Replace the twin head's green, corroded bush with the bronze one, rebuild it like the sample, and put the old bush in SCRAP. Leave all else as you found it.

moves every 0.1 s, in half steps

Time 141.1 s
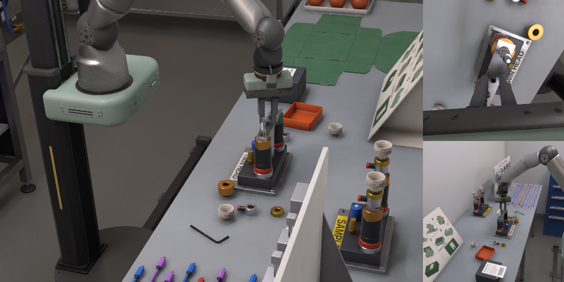C530 R529708631500600500400500499017e470599680

R500500500500616500500e516504520
R500502500500616500500
R500502500500616500500
R500500500500616500500
R500498500500612500500
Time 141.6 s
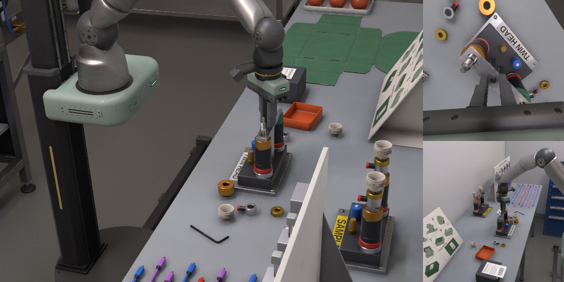C530 R529708631500600500454500589017e476601686

R500500500500584500500
R500502500500550500482
R500500500500522500500
hold
hold
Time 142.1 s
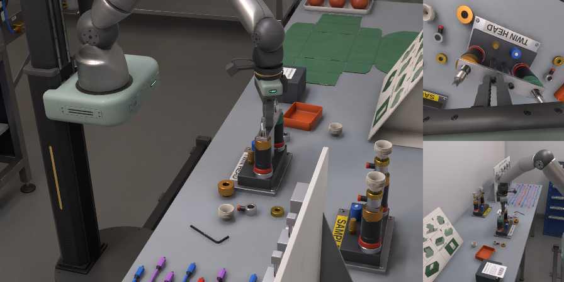C530 R529708631500600500486500599008e478602689

R500500500500492500500
R500500500500450500500
R500500500500406500500
R500500500500388500500
R500500500499384498500
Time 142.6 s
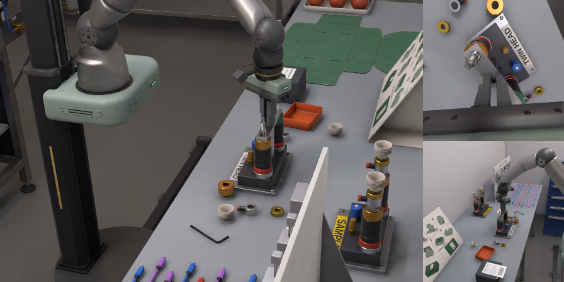C530 R529708631500600500426500567008e475601685

R500500500500382500500
R500500500500384500500
R500500500500384500500
R500500500500384500500
R500500500500384500500
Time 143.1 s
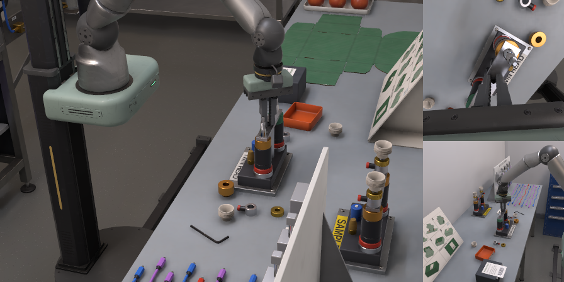C530 R529708631500600500407500463008e469599678

R500500500500384500500
R500500500500382500500
R500500500500382500500
R500500500500384500500
R500500500500384500500
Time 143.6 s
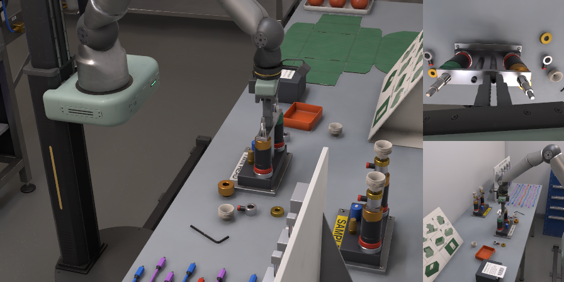C530 R529708631500600500492500400008e464599670

R500500500500384500500
R500500500500384500500
R500500500500384500500
R500500500500382500500
R500500500500382500500
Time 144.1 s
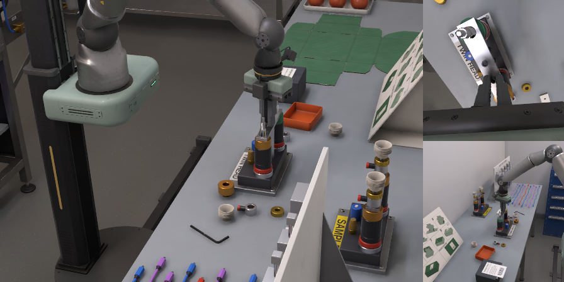C530 R529708631500600500586500449008e459601662

R500500500500384500500e477510465
R500500500500384500500
R500500500500390500500
R500500503500418500500
R500500500500450500510
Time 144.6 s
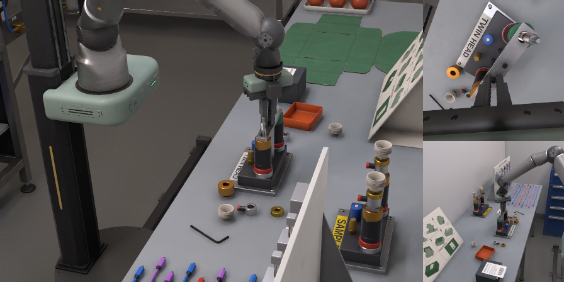C530 R529708631500600500592500538011e454604654

R500500500500476500500
hold
hold
hold
R500490500
R500482500500504500509
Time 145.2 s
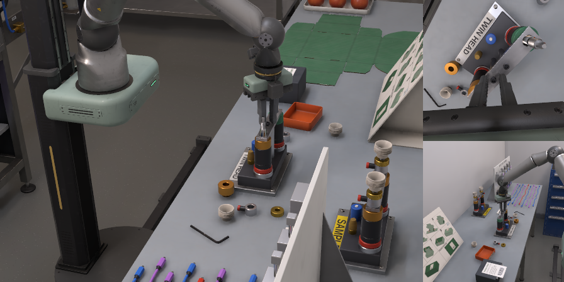C530 R529707631500600500590500544018e453604654

R500480503500522500500
R502486506500544500516
R506492513500566500500
R506498518500582500500
R504504515500576500500
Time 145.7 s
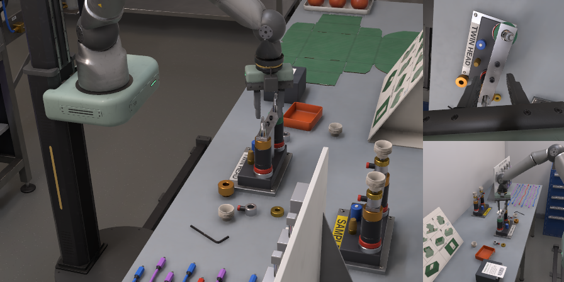C530 R530704634500600500600500498042e455600659

R502512509500558500500
R502520503500534500500
R501526502500512500500
R500524500
R498518501500500500500
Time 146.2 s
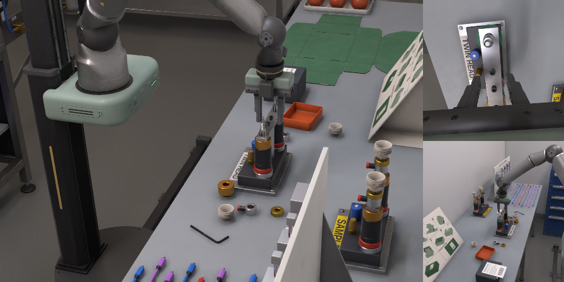C530 R530709635500600500595500469042e458601661

R500512500
R500506500500500500460
R500502500500500500460
R500500500500500500470
hold
hold
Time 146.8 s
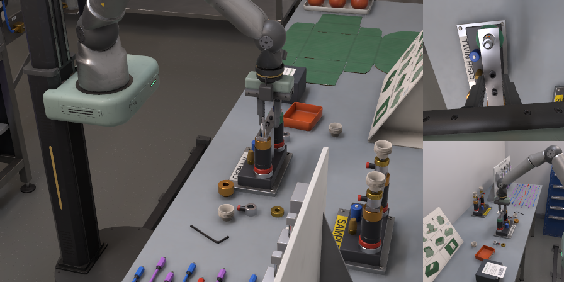C530 R530710635500600500595500469027e459602660

hold
R500496500
R500490500
R500488500
R500490500
R500494500
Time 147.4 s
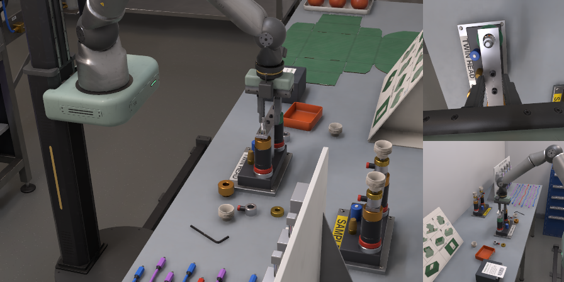C530 R530708635500600500595500469027e458601661

hold
hold
R500484500
R500466500
R500448500
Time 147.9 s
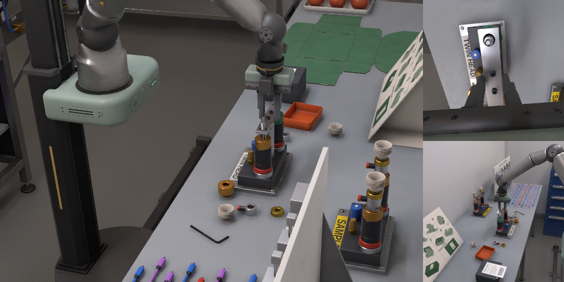C530 R530705635500600500595500469027e457600662

R500440500
R504442502
R512450506
R538468519
R564484533
